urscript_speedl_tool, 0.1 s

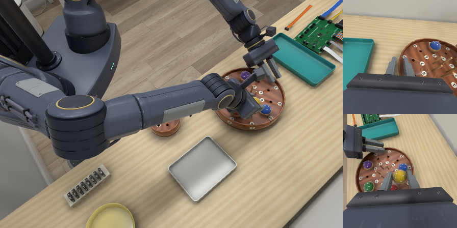R 191 646 395, 60 74 30, 45 0 -89, 39. L 293 712 535, 48 54 -69, -82 0 -57, 20. Camera 760, -8 87 49, 100 10 0

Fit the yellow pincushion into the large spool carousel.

speedl(in_tool([0.003, -0.060, -0.032, 0.41, 0.00, -0.47]), a=5) # right
rq_move(187) # right
speedl(in_tool([0.000, 0.000, 0.000, 0.00, 0.00, 0.00]), a=5) # left
rq_move(254) # left
